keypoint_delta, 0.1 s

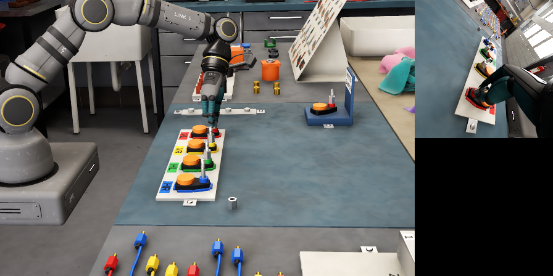R -2 427 1192, 0 100 0, -37 0 -93, 2, tips 12 29 104, 14 49 105, 6 38 53. Base. Camera 469, -1 37 93, 100 4 0

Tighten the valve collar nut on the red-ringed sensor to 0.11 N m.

R500501501501501504498501495t500499500i500501500m500499500 B500500500
